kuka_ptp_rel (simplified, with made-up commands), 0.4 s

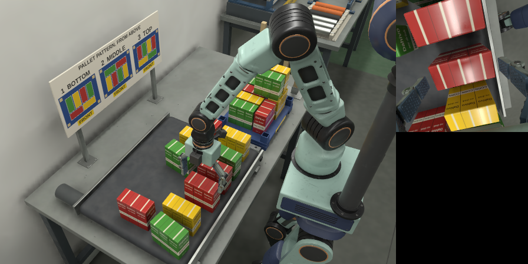R joints -48 24 -29 132 24 28 98, 353 133 113, 0 0 -100, -99 14 0, 128. Torso joints 425. Base. Camera 56 843 1065, 29 -66 -69, -91 -41 0

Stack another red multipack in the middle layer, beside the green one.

PTP_REL {A1 2.23, A2 2.82, A3 2.53, A4 -0.10, A5 2.75, A6 -2.49, A7 -2.34}
GRIP(99.7)
